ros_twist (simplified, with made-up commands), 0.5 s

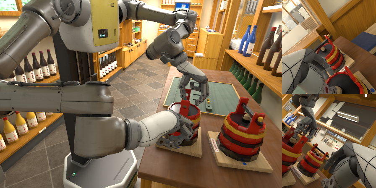R 601 -370 971, 47 47 -75, 53 53 66, 21, tips 16 32 134, 26 69 136, 7 69 136, -11 43 71. L 595 -150 988, 3 -1 -100, -99 -12 -3, 27, tips 15 -28 134, 26 -71 135, 7 -71 135, -11 -44 71. Base. Camera 642 -735 1267, -36 83 -43, 91 42 4

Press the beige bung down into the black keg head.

right_twist: {linear: {x: 0.000, y: 0.000, z: 0.000}, angular: {x: 0.00, y: 0.00, z: 0.00}}
right_gripper: {position: 0.021}
right_thumb: {thumb_x: 0.000, thumb_y: 0.000, thumb_z: 0.000}
right_index: {index_x: 0.000, index_y: 0.000, index_z: 0.000}
right_middle: {middle_x: 0.000, middle_y: 0.000, middle_z: 0.000}
right_ring: {ring_x: 0.000, ring_y: 0.000, ring_z: 0.000}
left_twist: {linear: {x: 0.004, y: -0.001, z: 0.000}, angular: {x: 0.00, y: 0.00, z: 0.00}}
left_gripper: {position: 0.014}
left_thumb: {thumb_x: 0.001, thumb_y: -0.006, thumb_z: 0.002}
left_index: {index_x: 0.000, index_y: 0.000, index_z: 0.000}
left_middle: {middle_x: 0.000, middle_y: 0.000, middle_z: 0.000}
left_ring: {ring_x: 0.000, ring_y: 0.000, ring_z: 0.000}
cmd_vel: {linear: {x: 0.000, y: 0.000}, angular: {z: 0.000}}
